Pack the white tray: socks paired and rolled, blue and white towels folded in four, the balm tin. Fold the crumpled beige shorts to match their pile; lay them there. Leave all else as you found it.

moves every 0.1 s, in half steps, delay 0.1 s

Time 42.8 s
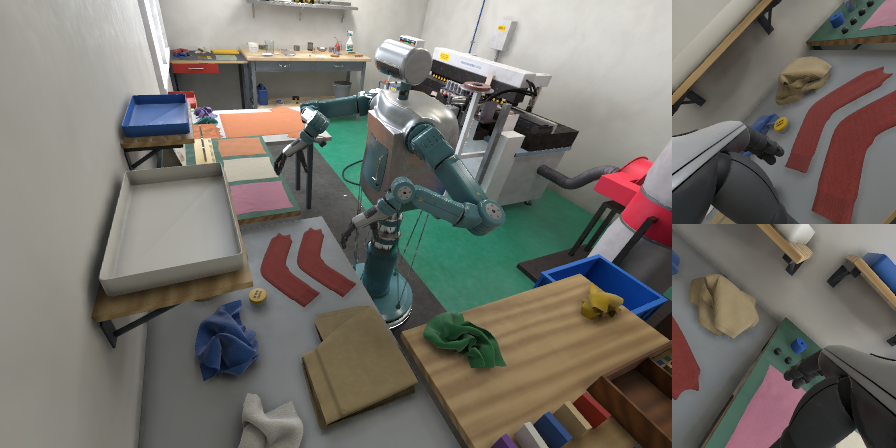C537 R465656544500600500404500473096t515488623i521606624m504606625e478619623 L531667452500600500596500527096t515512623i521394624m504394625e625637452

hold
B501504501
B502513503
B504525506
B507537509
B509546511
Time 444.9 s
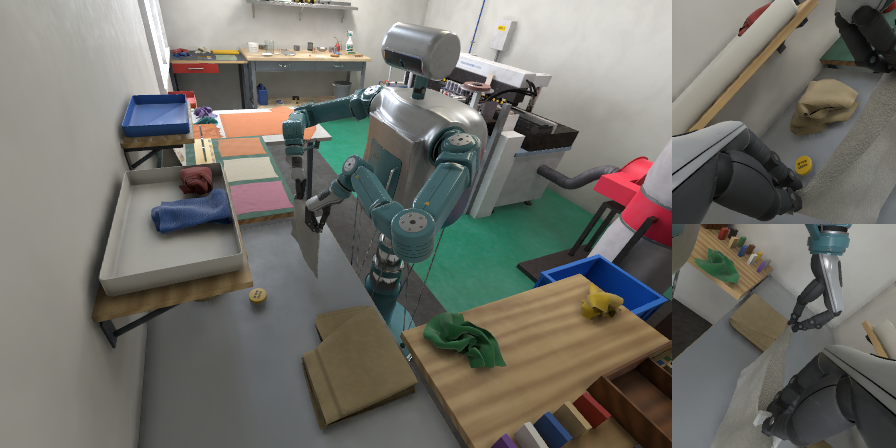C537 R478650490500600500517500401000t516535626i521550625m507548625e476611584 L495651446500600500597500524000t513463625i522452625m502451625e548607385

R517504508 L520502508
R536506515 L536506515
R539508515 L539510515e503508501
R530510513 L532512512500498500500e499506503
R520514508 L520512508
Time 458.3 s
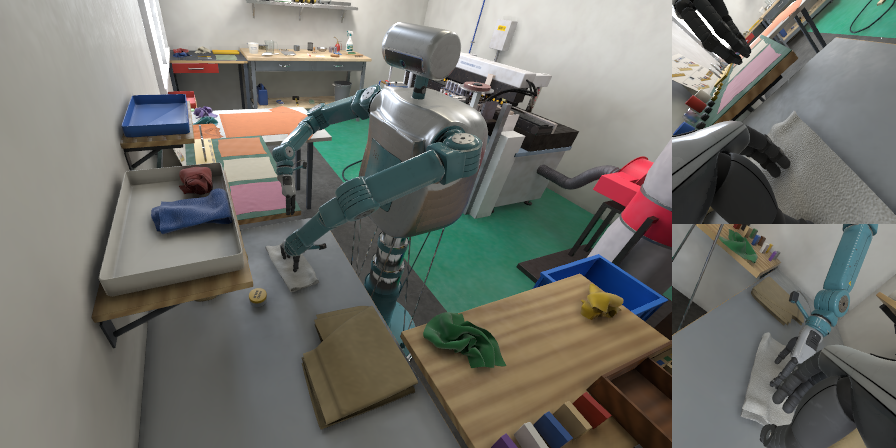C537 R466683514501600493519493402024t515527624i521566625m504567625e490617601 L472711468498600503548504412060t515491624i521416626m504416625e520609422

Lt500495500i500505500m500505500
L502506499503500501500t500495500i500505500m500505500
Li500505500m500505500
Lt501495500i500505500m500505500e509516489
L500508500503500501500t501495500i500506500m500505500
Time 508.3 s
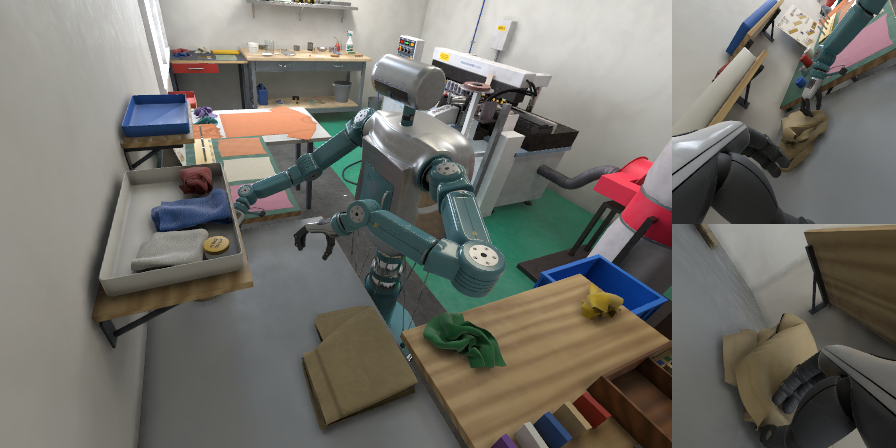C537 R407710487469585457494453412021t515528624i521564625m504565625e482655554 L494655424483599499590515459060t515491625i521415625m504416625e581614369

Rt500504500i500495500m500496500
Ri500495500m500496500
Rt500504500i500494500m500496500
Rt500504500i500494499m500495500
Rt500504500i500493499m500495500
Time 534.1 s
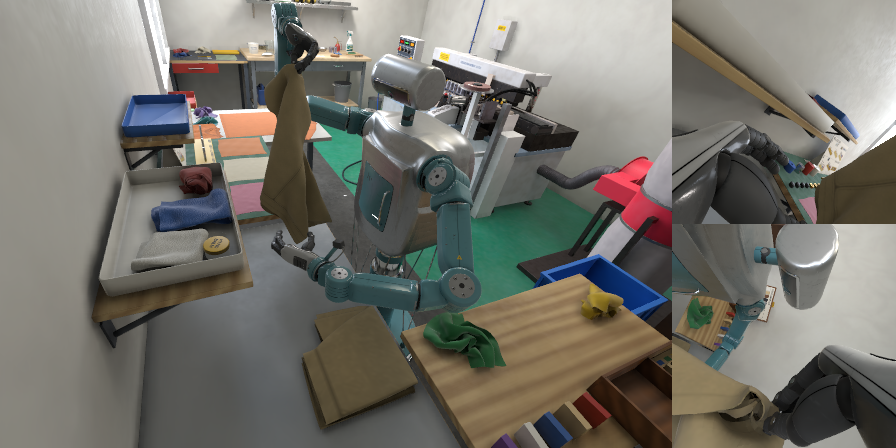C537 R476549494478556420593487466000t516536625i521550626m504551626e464590557 L480647429490509599599500510070t515495625i521411625m504411625e580640377

R502498503503492512500
R502498503502492511500
R499500503502492511500
R501500502503494508500
R501500502503494508500e503490508
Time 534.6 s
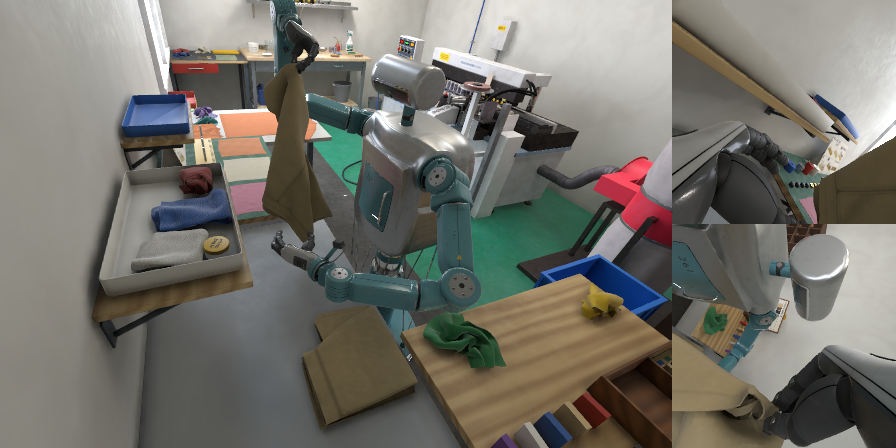C537 R476549495479556420596498474000t516536625i521550626m504551626e465587555 L480647429490509599599500510070t515495625i521411625m504411625e580640377

R501498502501494509500
R499498503500494507500e503490512
L500500500
R500498500
hold
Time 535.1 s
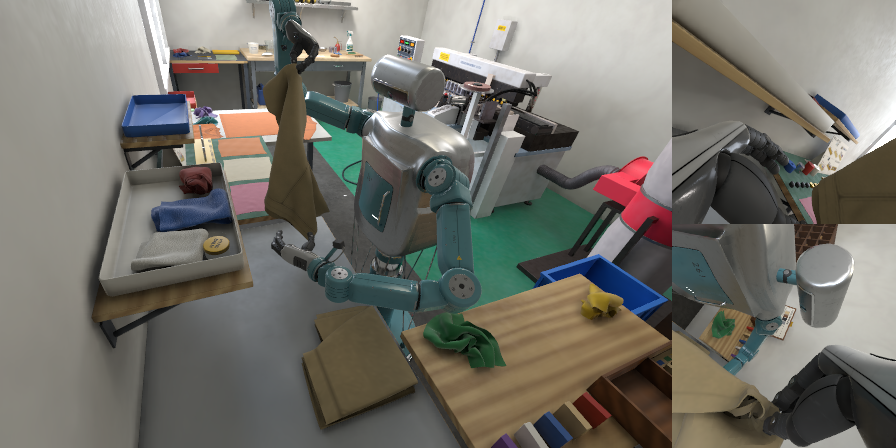C537 R476549495480556419597503478000t516536625i521550626m504551626e465585557 L480647429490509599599500510070t515495625i521411625m504411625e580640377

hold
hold
hold
hold
hold
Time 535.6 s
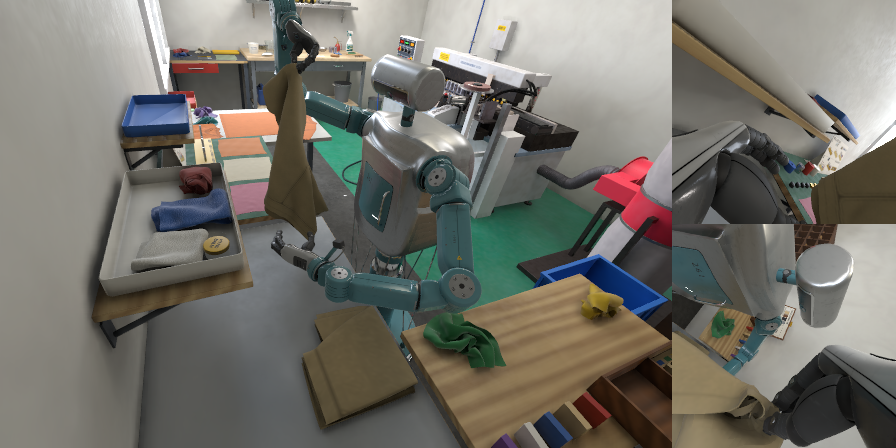C537 R476549495480556419597503478000t516536625i521550626m504551626e465585557 L480647429490509599599500510070t515495625i521411625m504411625e580640377

hold
hold
hold
hold
hold
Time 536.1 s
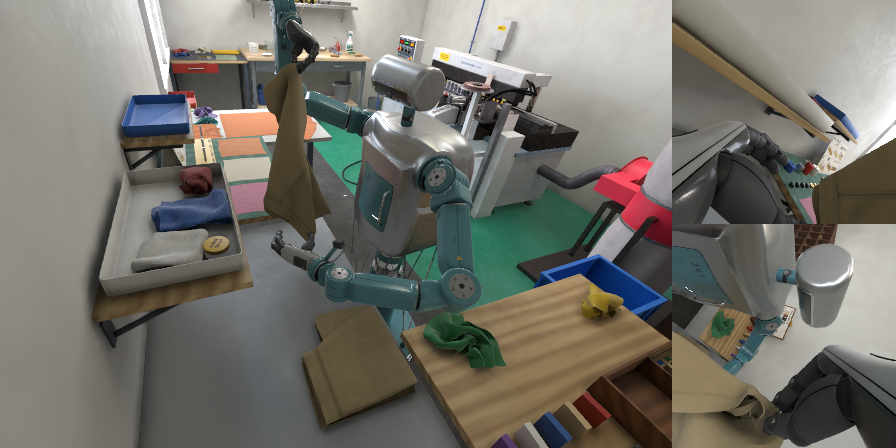C537 R476549495480556419597503478000t516536625i521550626m504551626e465585557 L480647429490509599599500510070t515495625i521411625m504411625e580640377

hold
hold
hold
hold
hold
hold
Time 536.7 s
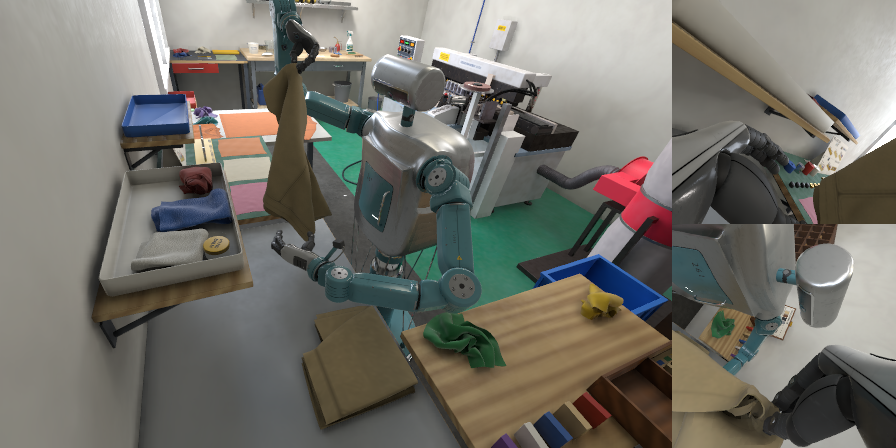C537 R476549495480556419597503478000t516536625i521550626m504551626e465585557 L480647429490509599599500510070t515495625i521411625m504411625e580640377

hold
hold
hold
hold
hold
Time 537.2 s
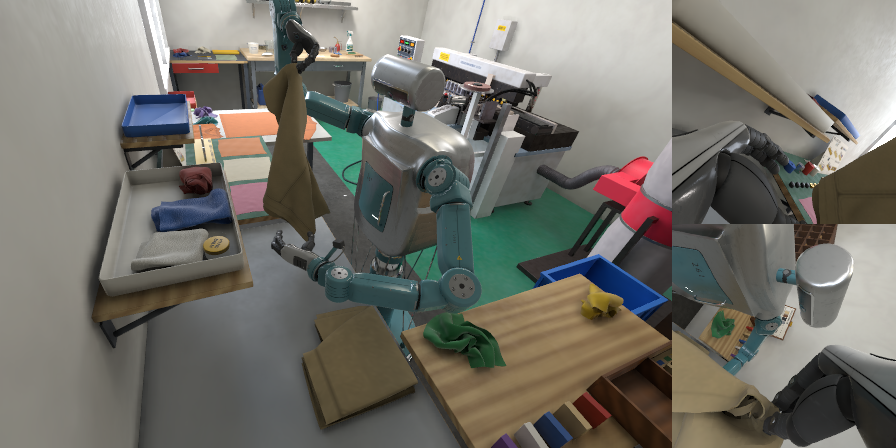C537 R476549495480556419597503478000t516536625i521550626m504551626e465585557 L480647429490509599599500510070t515495625i521411625m504411625e580640377

hold
hold
hold
hold
hold
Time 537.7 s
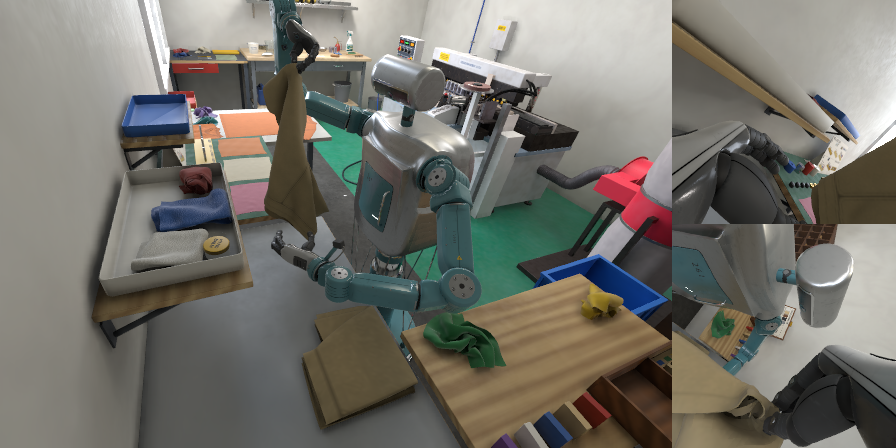C537 R476549495480556419597503478000t516536625i521550626m504551626e465585557 L480647429490509599599500510070t515495625i521411625m504411625e580640377

hold
hold
hold
hold
hold
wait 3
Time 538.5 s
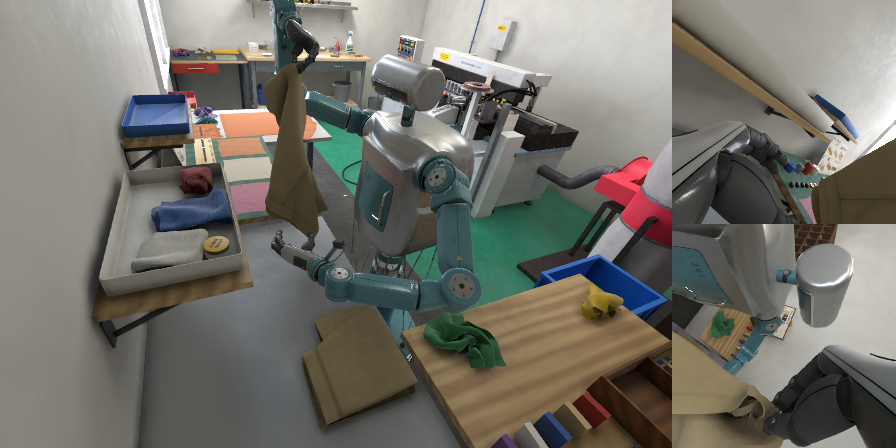C537 R476549495480556419597503478000t516536625i521550626m504551626e465585557 L480647429490509599599500510070t515495625i521411625m504411625e580640377

hold
hold
hold
hold
hold
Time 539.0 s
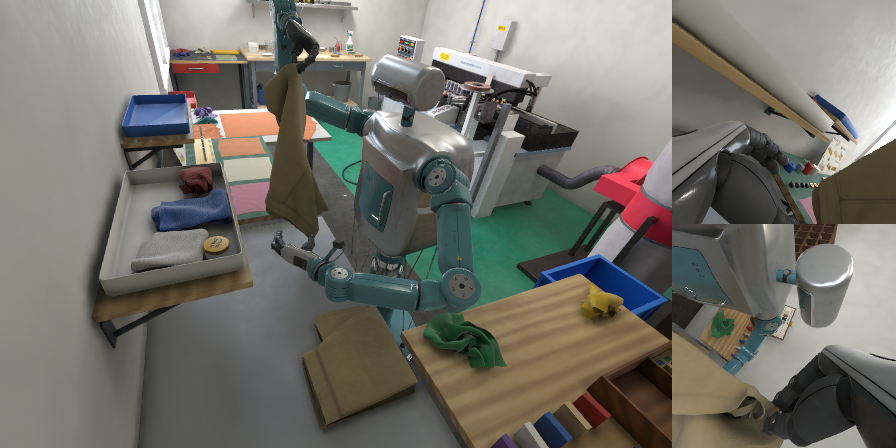C537 R476549495480556419597503478000t516536625i521550626m504551626e465585557 L480647429490509599599500510070t515495625i521411625m504411625e580640377

hold
hold
hold
hold
hold
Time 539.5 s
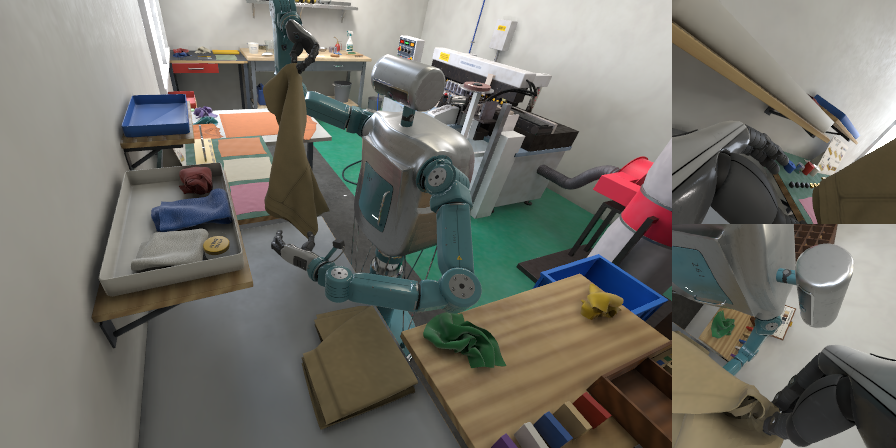C537 R476549495480556419597503478000t516536625i521550626m504551626e465585557 L480647429490509599599500510070t515495625i521411625m504411625e580640377

hold
hold
hold
hold
hold
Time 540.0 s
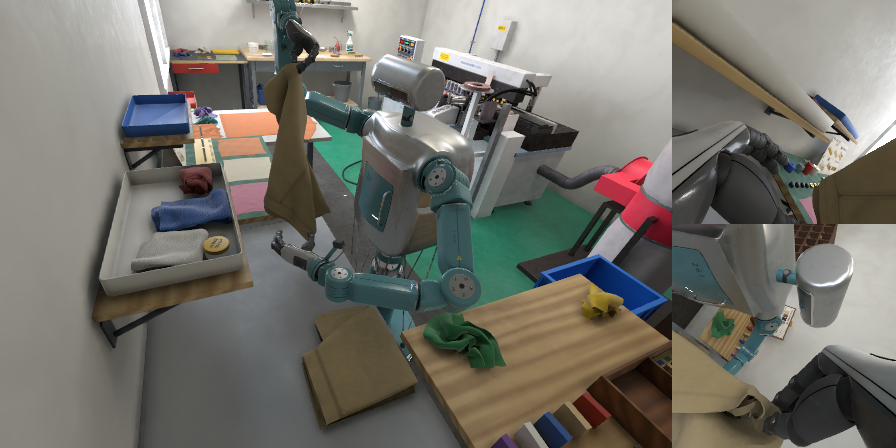C537 R476549495480556419597503478000t516536625i521550626m504551626e465585557 L480647429490509599599500510070t515495625i521411625m504411625e580640377

hold
hold
hold
hold
hold
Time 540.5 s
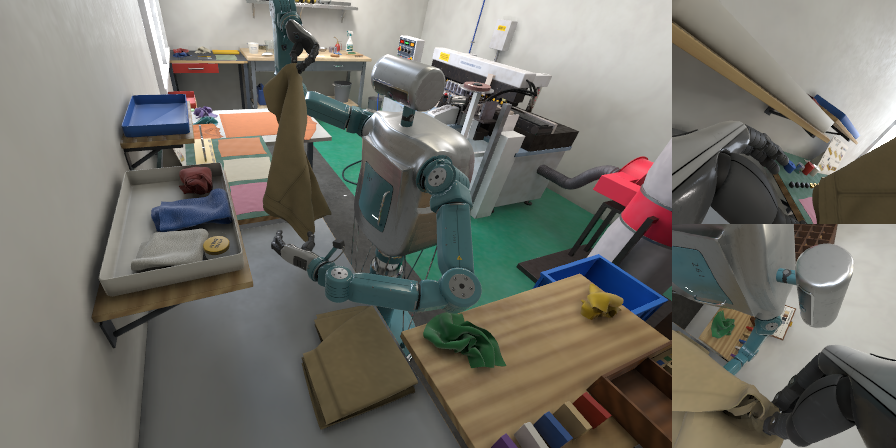C537 R476549495480556419597503478000t516536625i521550626m504551626e465585557 L480647429490509599599500510070t515495625i521411625m504411625e580640377

hold
hold
hold
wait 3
L498510508501504497500t500496500i500505500m500505500e494512509
L496522515502508496500t501492500m500503500e487524516
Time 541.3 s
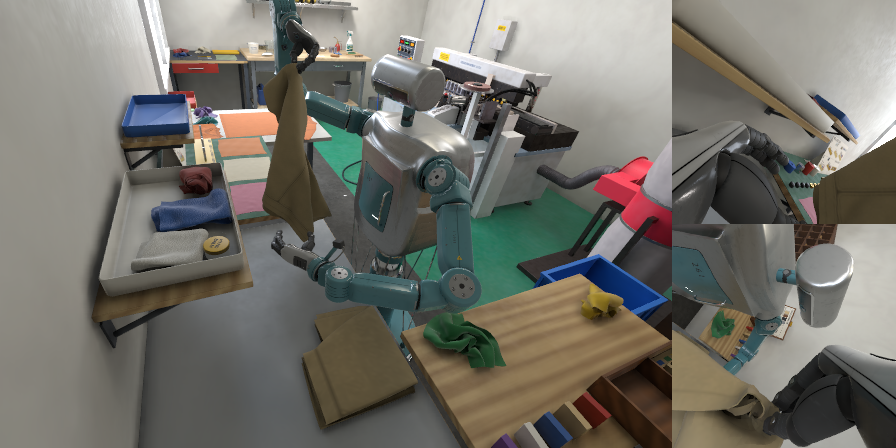C537 R476549495480556419597503478000t516536625i521550626m504551626e465585557 L480647429491509599600500509068t515495625i521412625m504412625e580641378

L494530521501510494500t500499500i500502500e479524516
L494534523500512493500t500497500i500503500m500502500
L494538528502516492500t501487499i500510500m500506499
L494542530502516492500t500497500i500503500m500501500
L493546533501518490500t500503500i500498500
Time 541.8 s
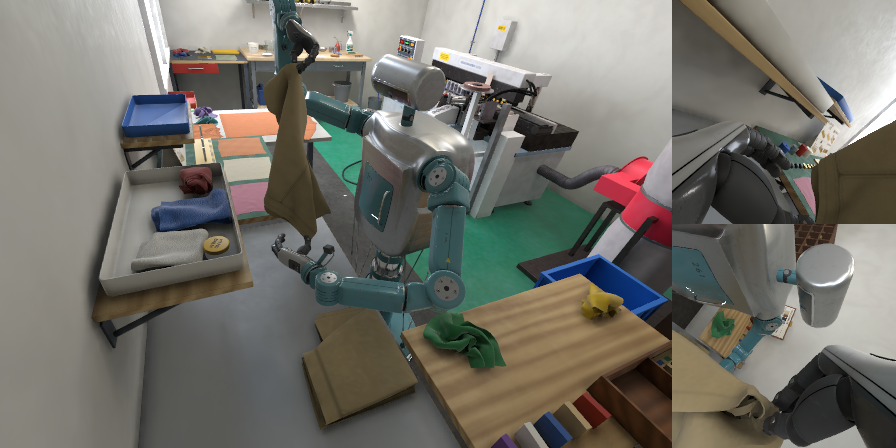C537 R476549495480556419597503478000t516536625i521550626m504551626e465585557 L479657436504508600600493497049t516483624i521421625m504418625e572647382

L492548534501518490500i500495500m500498500
L492550534501518490500
L492550534501518490500
L492550534502520489500
L493550536501520490500
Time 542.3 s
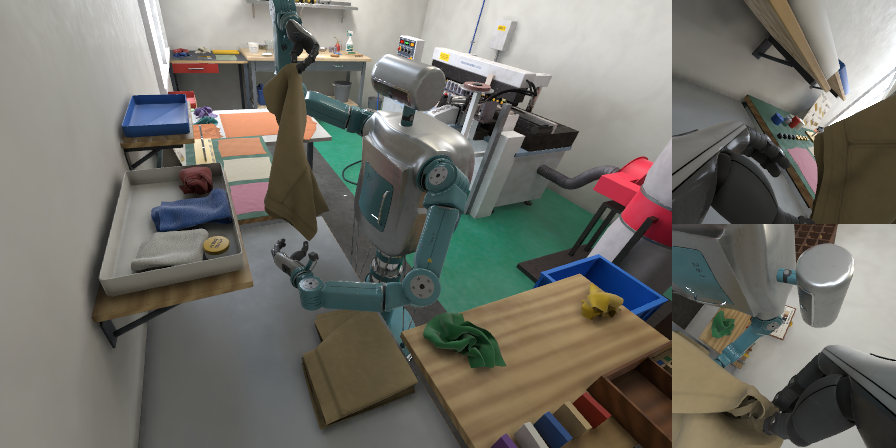C537 R476549495480556419597503478000t516536625i521550626m504551626e465585557 L477670445522505597596484479059t515490625i521416625m504416625e561652390

L492548534501518490500
L492544532501516490500
L493540529500514493500
L494536528500514493500e457500533
L495532525500512493500e461496531
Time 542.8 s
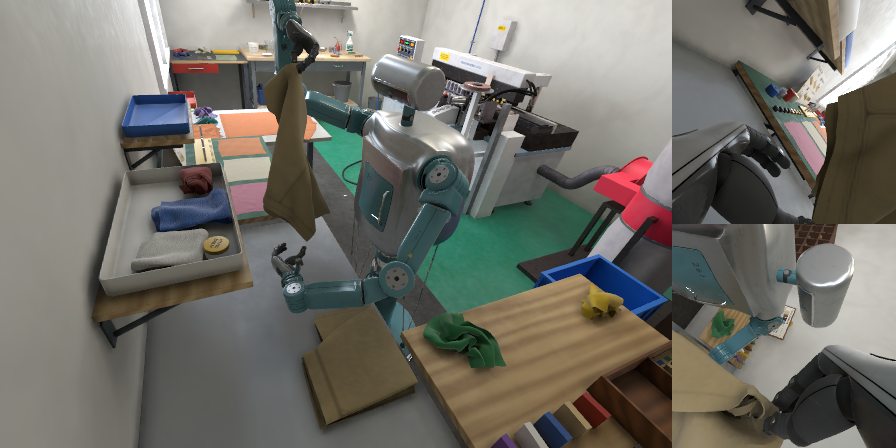C537 R476549495480556419597503478000t516536625i521550626m504551626e465585557 L476681453537501593591476465059t515490625i521416625m504416625e548655399

L496526519499510496500
L498514511
hold
hold
hold
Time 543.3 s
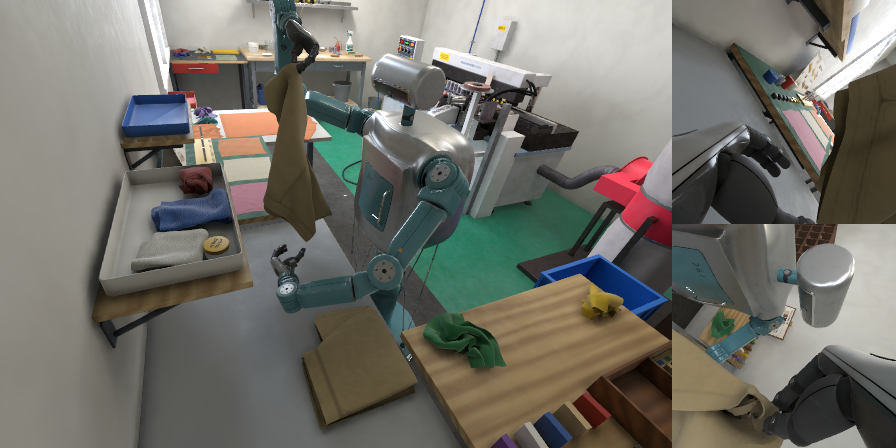C537 R476549495480556419597503478000t516536625i521550626m504551626e465585557 L475685456541501591588475461059t515490625i521416625m504416625e544655403

hold
hold
hold
hold
hold
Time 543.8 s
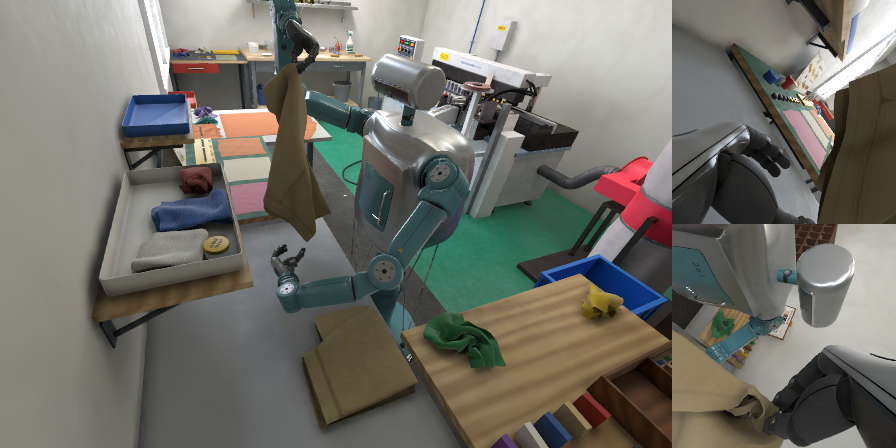C537 R476549495480556419597503478000t516536625i521550626m504551626e465585557 L475685456541501591588475461059t515490625i521416625m504416625e544655403

hold
hold
hold
hold
hold
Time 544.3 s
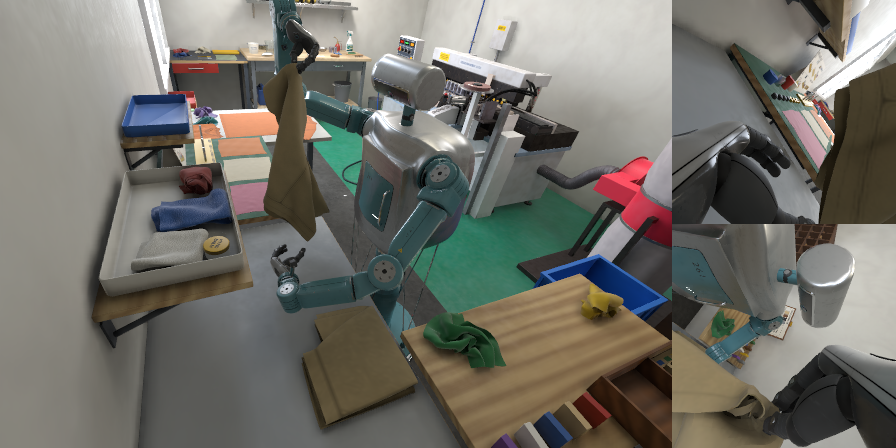C537 R476549495480556419597503478000t516536625i521550626m504551626e465585557 L475685456541501591588475461059t515490625i521416625m504416625e544655403

hold
hold
hold
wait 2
L506502508502504489500
L509502518506508479500
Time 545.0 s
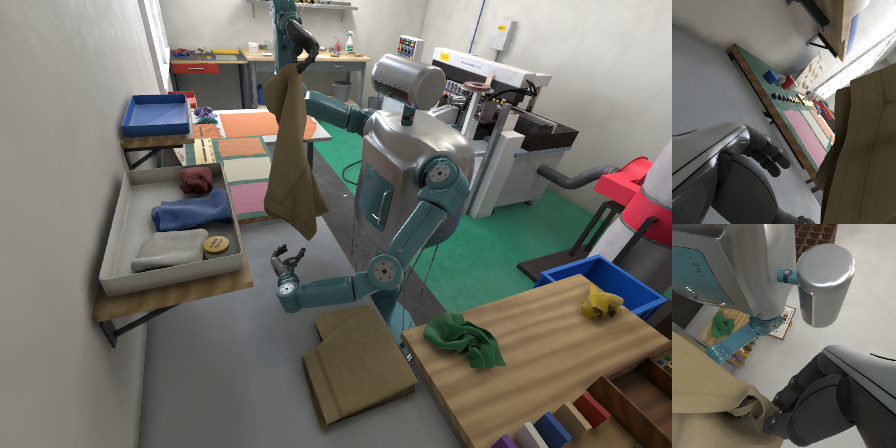C537 R476549495480556419597503478000t516536625i521550626m504551626e465585557 L475685456541500591588474461059t515490625i521416625m504416625e544655403

L510502522506510477500
L511502524506510477500
L511504524505508475500
L512502526505508475500
L513502523506510477500
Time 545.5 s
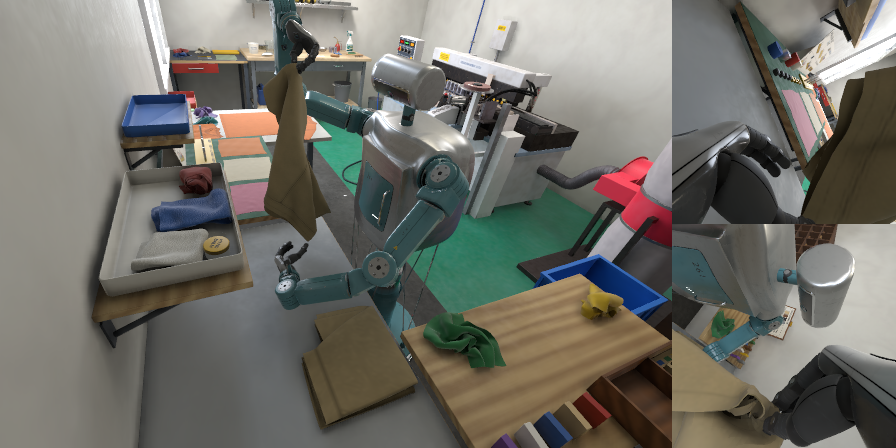C537 R476549495480556419597503478000t516536625i521550626m504551626e465585557 L479685463547484587575456451059t515490625i521416625m504416625e541655407

L514502524506510479500
L514500524503506486500
L515498526
L517494525
L517492525
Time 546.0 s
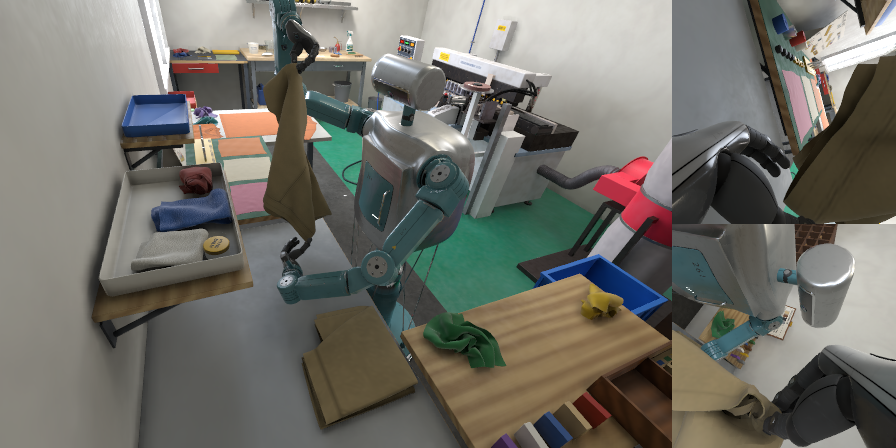C537 R476549495480556419597503478000t516536625i521550626m504551626e465585557 L483684469549476584568450446059t515490625i521416625m504416625e542657408

L515490526
L514492524
L510494515
hold
hold
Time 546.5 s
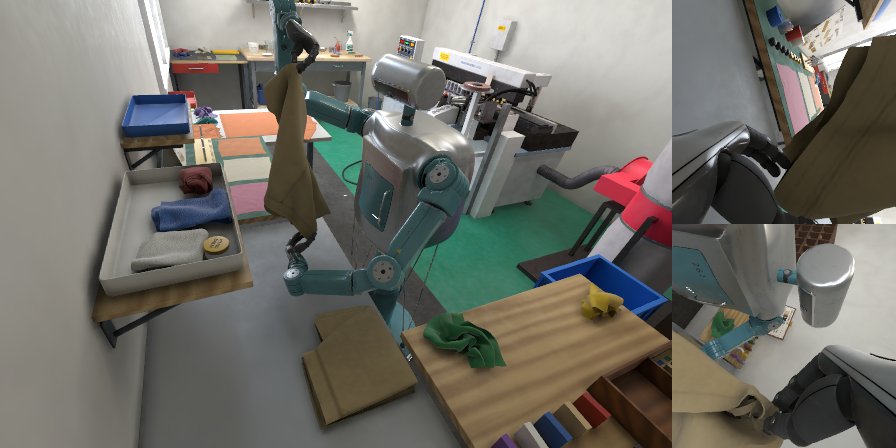C537 R476549495480556419597503478000t516536625i521550626m504551626e465585557 L486682474549476584568450446059t515490625i521416625m504416625e546658407

hold
hold
hold
hold
hold
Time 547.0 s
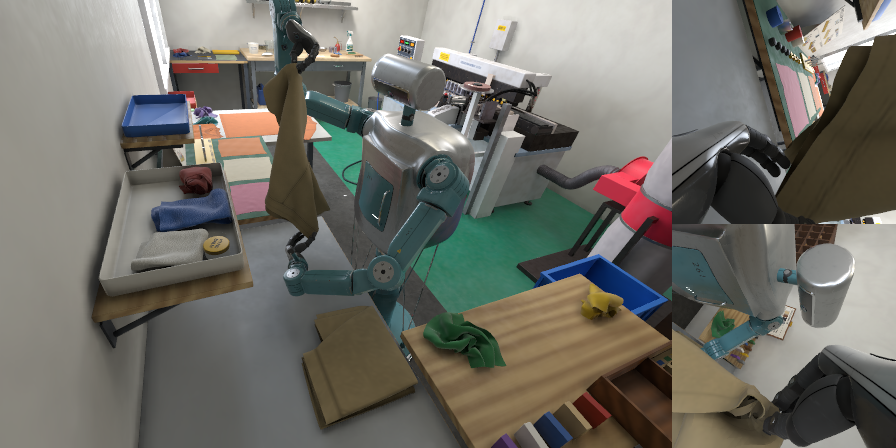C537 R476549495480556419597503478000t516536625i521550626m504551626e465585557 L485682474549476584568450446059t515490625i521416625m504416625e545658407

hold
hold
hold
hold
hold
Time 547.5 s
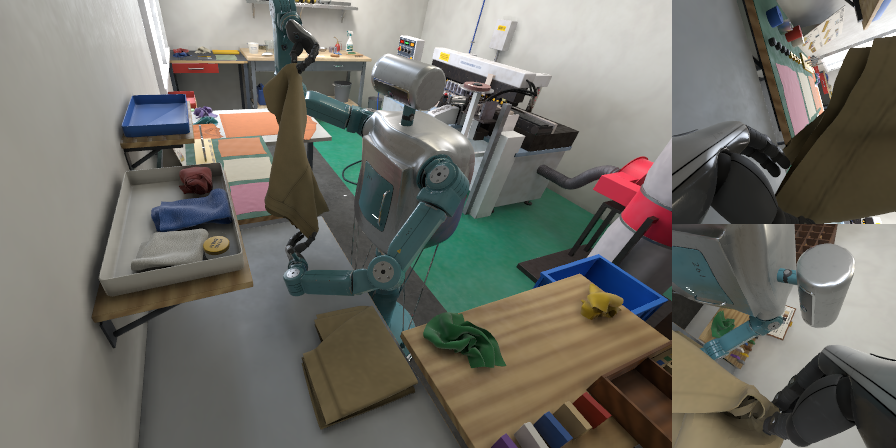C537 R476549495480556419597503478000t516536625i521550626m504551626e465585557 L485682474549476584568450446059t515490625i521416625m504416625e545658407

hold
hold
hold
hold
hold
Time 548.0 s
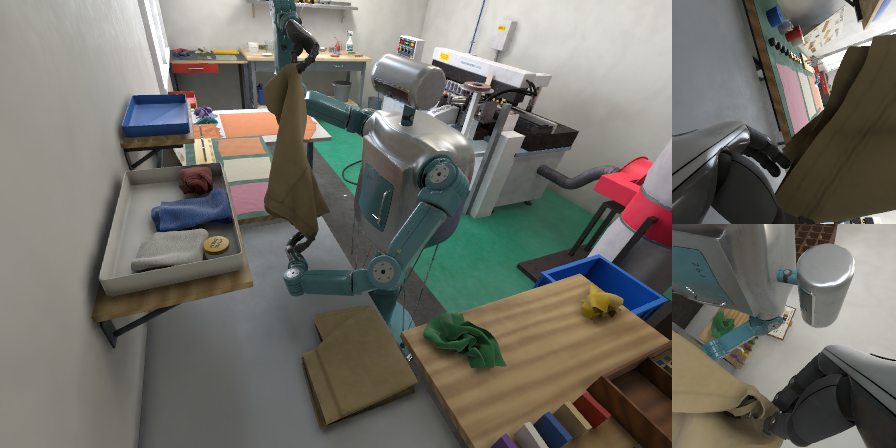C537 R476549495480556419597503478000t516536625i521550626m504551626e465585557 L485682474549476584568450446059t515490625i521416625m504416625e545658407

hold
hold
hold
hold
hold
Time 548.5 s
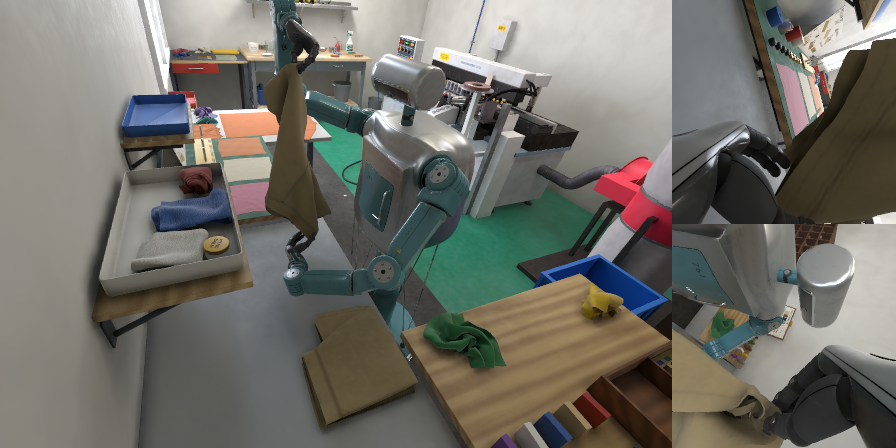C537 R476549495480556419597503478000t516536625i521550626m504551626e465585557 L485682474549476584568450446059t515490625i521416625m504416625e545658407

hold
hold
hold
hold
hold
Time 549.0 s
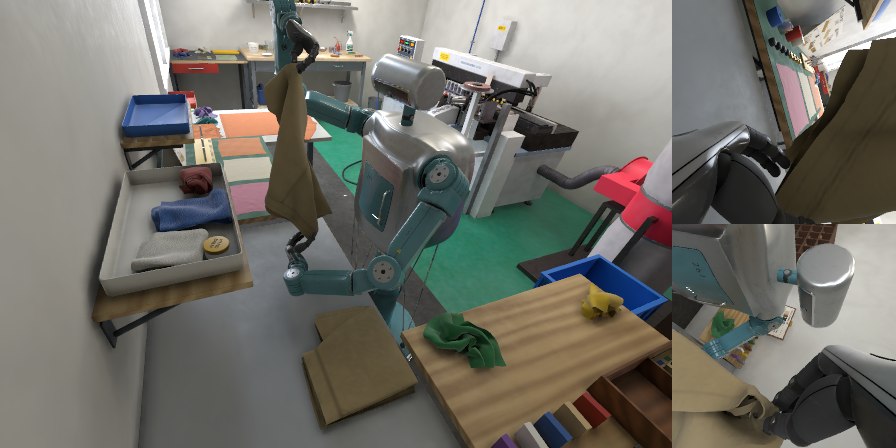C537 R476549495480556419597503478000t516536625i521550626m504551626e465585557 L485682474549476584568450446059t515490625i521416625m504416625e545658407

hold
hold
hold
L507500503t500498500i500502500m500502500e503498491
L511498505t500494500i500505500m500505500e508498487
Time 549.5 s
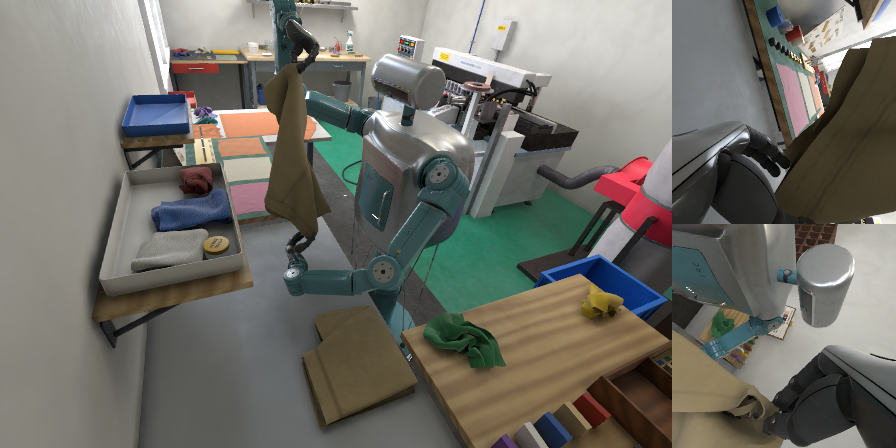C537 R476549495480556419597503478000t516536625i521550626m504551626e465585557 L486682474549476584568450446059t515490625i521416625m504416625e545658407

L511496505
L511496505t500495500i500505500m500505500
L509498503t500496500i500505500m500505500
L507500503t500496500i500505500m500505500
Lt500496500i500505500m500505500
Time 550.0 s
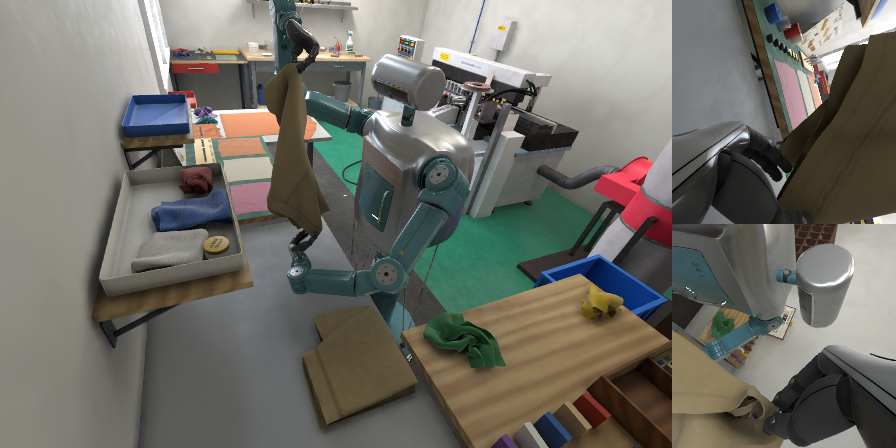C537 R476549495480556419597503478000t516536625i521550626m504551626e465585557 L488682475549476584568450446043t515482625i521425625m504424625e548658404

Lt500496500i500505500m500505500
Lt500496500i500505500m500505500
Lt500495500i500505500m500505500
Lt500495500i500505500m500505500
Lt500495500i500505500m500505500
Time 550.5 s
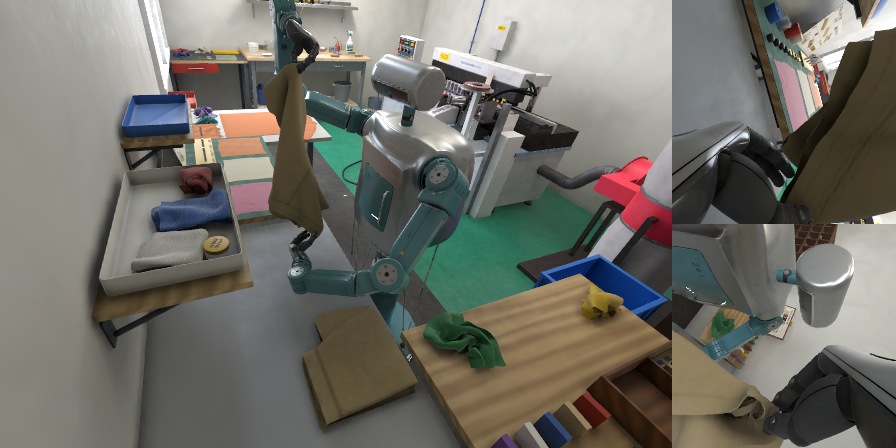C537 R476549495480556419597503478000t516536625i521550626m504551626e465585557 L488682475549476584568450446029t516476625i521432625m504432625e548658404

Lt499495500i500505500m500505500
Lt499495500i500505500m500505500
Lt500495500i500506500m500505500
Lt500495500i500506500m500505500
Lt500494500i500506500m500505500
